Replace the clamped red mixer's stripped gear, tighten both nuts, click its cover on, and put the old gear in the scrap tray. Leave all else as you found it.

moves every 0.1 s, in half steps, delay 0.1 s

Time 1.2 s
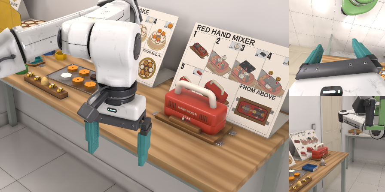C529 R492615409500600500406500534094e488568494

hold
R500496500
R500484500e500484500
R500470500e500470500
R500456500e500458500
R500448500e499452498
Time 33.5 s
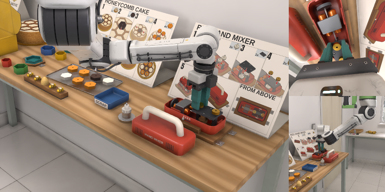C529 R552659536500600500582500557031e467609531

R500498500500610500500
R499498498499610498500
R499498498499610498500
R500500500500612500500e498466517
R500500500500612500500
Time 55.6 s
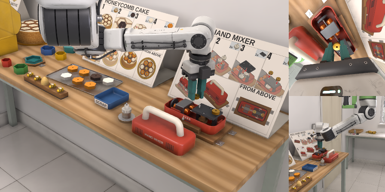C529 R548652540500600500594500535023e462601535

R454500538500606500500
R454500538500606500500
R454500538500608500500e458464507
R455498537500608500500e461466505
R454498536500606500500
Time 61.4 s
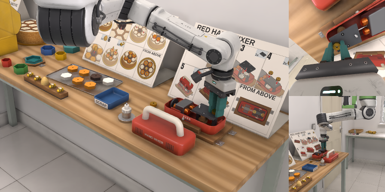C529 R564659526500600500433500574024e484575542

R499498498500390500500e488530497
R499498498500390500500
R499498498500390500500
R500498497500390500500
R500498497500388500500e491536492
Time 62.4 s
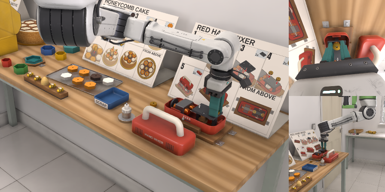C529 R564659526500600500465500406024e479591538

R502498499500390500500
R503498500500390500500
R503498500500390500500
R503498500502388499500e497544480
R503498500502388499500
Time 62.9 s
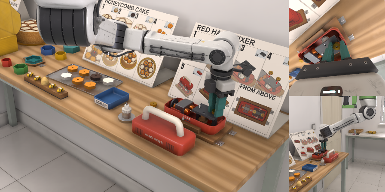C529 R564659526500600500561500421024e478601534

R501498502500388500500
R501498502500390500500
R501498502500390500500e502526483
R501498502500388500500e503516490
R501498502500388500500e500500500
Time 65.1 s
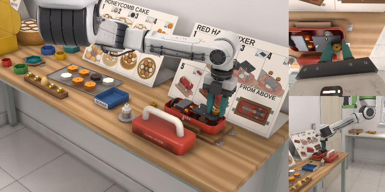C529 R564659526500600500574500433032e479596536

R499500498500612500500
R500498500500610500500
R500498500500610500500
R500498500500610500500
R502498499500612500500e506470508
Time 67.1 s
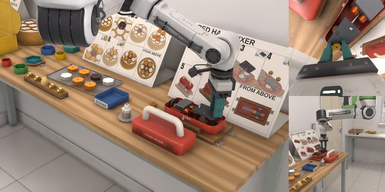C529 R564659526500600500497500600032e486566542

R499500498500504500500
R499500498500500500468
hold
hold
hold
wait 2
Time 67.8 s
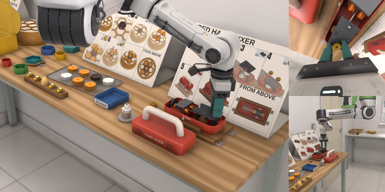C529 R564659526500600500499500600032e486566542

hold
hold
hold
hold
R500500500500454500500
R500500500500410500500
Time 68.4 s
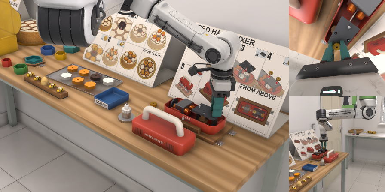C529 R564659526500600500495500600024e486567542

R500500500500390500500e490524500
R500500500500390500500
R500500500500390500500
R500500500500390500500
R500500500500388500500
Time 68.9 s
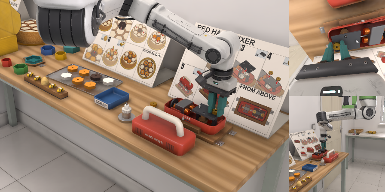C529 R564659526500600500414500551024e484572542

R500500500500388500500e490528497
R500500500500388500500
R502500499500390500500
R502500499498390501500
R502500499498388501500e492534493
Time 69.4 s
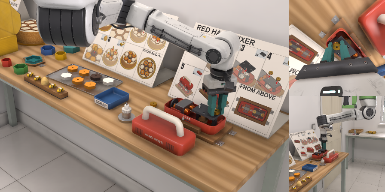C529 R564659526500600500412500453024e482579541

R500500500500388500500
R500500500500390500500
R502500499500390500500
R502500499500388500500
R502500499500388500500
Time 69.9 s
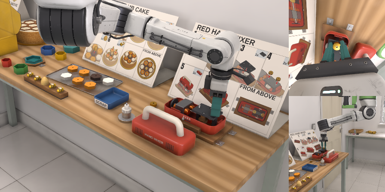C529 R564659526500600500494500400024e480588539

R500500500500390500500e493540488
R501500502500390500500
R501500502500388500500
R501500502500388500500
R501500502502390499500
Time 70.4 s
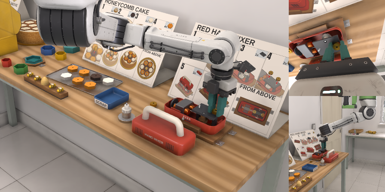C529 R564659526499600500582500443024e479597536

R501500502502390499500
R501500502500388500500e499546476
R500500500500388500500
R500500500500396500510
R500500500500434500508
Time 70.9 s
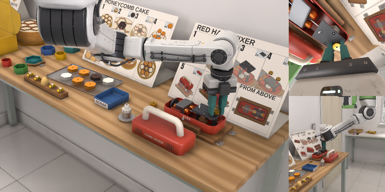C529 R564659526500600500592500540024e479608530

hold
hold
R500500500
hold
hold
hold
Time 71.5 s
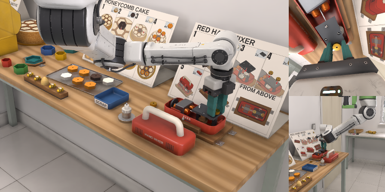C529 R564659526500600500582500557032e479609529

R500498500500544500500
R500498500500590500500
R500498500502610499500
R499500498500610500500
R499500498500610500500
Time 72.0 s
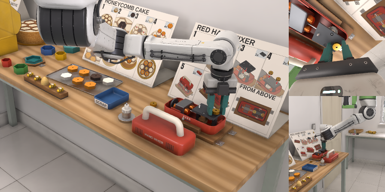C529 R564659526500600500599500488032e479601534

R500498500500612500500
R500498500500612500500
R500498500499610498500
R500500500499610498500e501470512
R500500500500610500500
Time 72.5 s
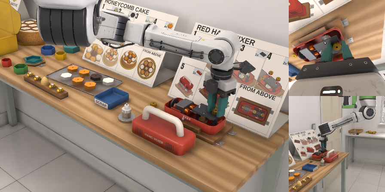C529 R564659526500600500542500409032e479591538

R502498499500612500500
R499498498500612500500
R500498500500610500500
R500498500500610500500e505474506
R500500500500610500500
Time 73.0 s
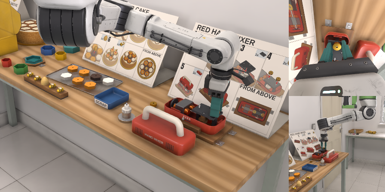C529 R564659526500600500444500417032e481582541

R499500498500610500500
R500498500500612500500
R500498500500612500500
R500500500500610500500
R500500500500610500500e508482501
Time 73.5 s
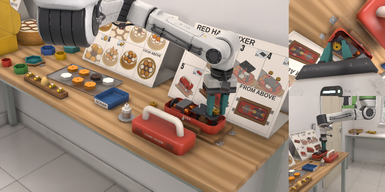C529 R564659526500600500400500504032e483574542

R500498500500610500500
R500498500500610500500
R500498500500612500500
R500500500500612500500
R500500500500610500500
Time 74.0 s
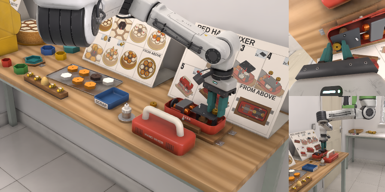C529 R564659526500600500452500587032e485568542

R499500498500604500500e507488499
R500498500500566500500
R500498500500524500500
hold
R499500498500500500469
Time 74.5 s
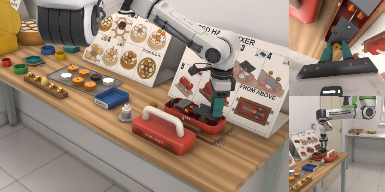C529 R564659526500600500499500600032e486566542

hold
hold
hold
hold
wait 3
R500498500500454500500
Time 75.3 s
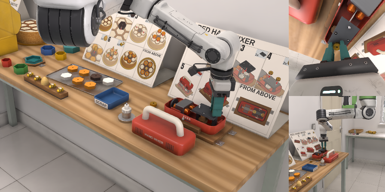C529 R564659526500600500499500600022e486566542

R500498500500408500500
R500498500500390500500
R500498500500390500500
R500498500500390500500e492526499
R500498500500390500500
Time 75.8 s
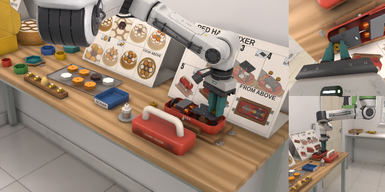C529 R564659526500600500433500574022e485570542

R500498500500390500500
R500498500500388500500
R500498500500388500500
R500498500500390500500
R500498500500390500500e494532495
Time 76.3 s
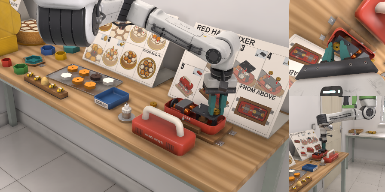C529 R564659526500600500404500472022e482577541

R500498500500388500500
R500498500500388500500
R500498500499390498500
R500498500499390498500
R500498500500388500500
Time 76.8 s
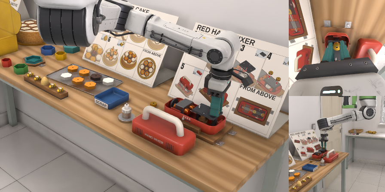C529 R564659526500600500474500403022e480585540

R500498500500388500500e494538489
R500498500500390500500
R500498500500390500500
R500498500500388500500
R500498500500388500500
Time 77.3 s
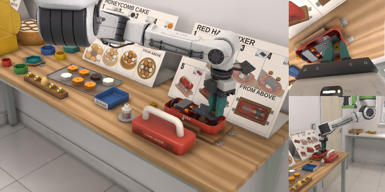C529 R564659526500600500569500427022e479595537

R500498500500390500500
R500498500500390500500
R500498500500388500500e497546477
R500498500500388500500
R500498500500396500510
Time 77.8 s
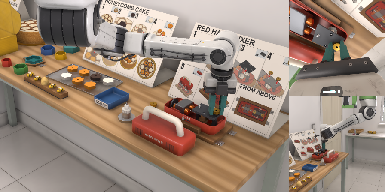C529 R564659526500600500598500521022e479606531

R500498500500436500500
R500498500500476500500
hold
hold
hold
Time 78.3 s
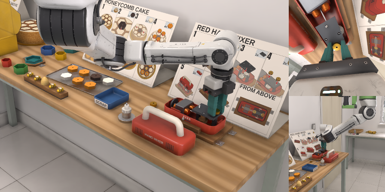C529 R564658526500600500582500557032e479609530

hold
hold
R500500500500546500500
R500500500500590500500
R500500500500610500500
R499500498499610498500
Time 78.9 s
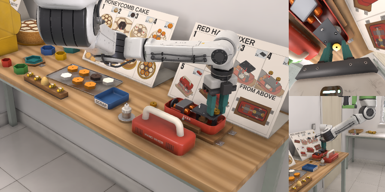C529 R564659526500600500596500528032e479605532

R499498498499610498500
R500498500500610500500
R500498500500612500500
R500498500500612500500
R500498500499610498500
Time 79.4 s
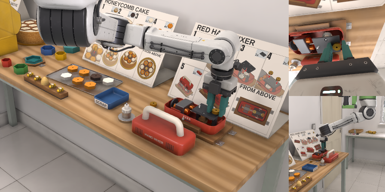C529 R564659526500600500567500426032e479592538

R502500499499610498500e505472509
R499500498500610500500
R499498498500612500500
R500498500500612500500
R500498500500610500500
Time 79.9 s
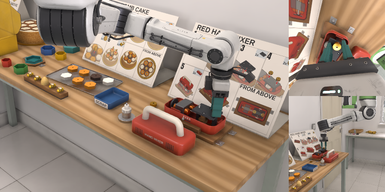C529 R564659526500600500471500404032e481583540

R500500500500610500500
R500500500500610500500e505478504
R500500500500610500500
R500498500500612500500
R500498500500612500500
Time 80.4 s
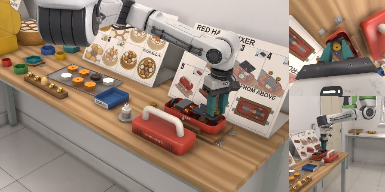C529 R564659526500600500407500464032e483577541

R502498499500610500500
R499498498500610500500
R500498500500610500500e504480502
R500500500500612500500
R500500500500612500500
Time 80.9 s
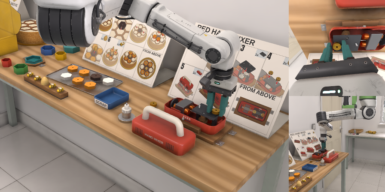C529 R564659526500600500427500569032e485569542

R500498500500610500500
R500498500500602500500
R500500500500566500500
hold
R500500500500504500500
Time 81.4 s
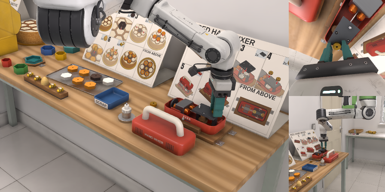C529 R564659526500600500499500600032e487565542

R500498500500500500468
hold
hold
hold
hold
hold
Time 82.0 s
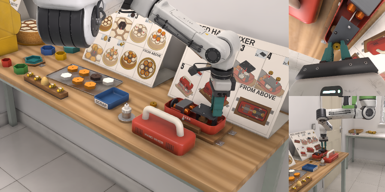C529 R564658526500600500499500600024e487565542

hold
hold
R500500500500454500500e493514501
R500500500500410500500
R500500500500390500500
R499500498500390500500
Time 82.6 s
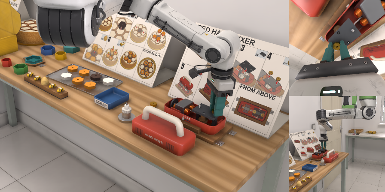C529 R564658526500600500458500591023e485568542

R499500498500390500500
R499500498498390501500
R499500498498388501500e493528498
R499500498500388500500
R500500497500390500500
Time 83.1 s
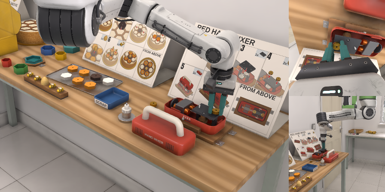C529 R564658526500600500401500512023e483574542

R502500499500390500500
R502500499500388500500e494532495
R502500499500388500500
R502500499499390498500
R502500499499390498500
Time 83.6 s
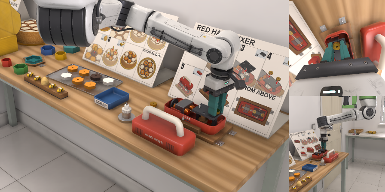C529 R564658526500600500438500422023e481582541

R502500499499388498500
R502500499499388498500
R503500500500390500500e494538489
R503500500500390500500
R503500500499388498500
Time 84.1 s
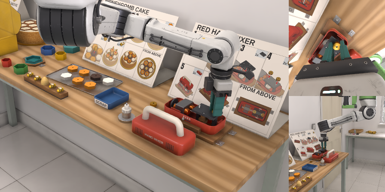C529 R564658526499600500534500406023e480590538

R503500500502388499500
R501500502502390499500
R501500502502390499500
R501500502500388500500
R501500502500388500500e497546477
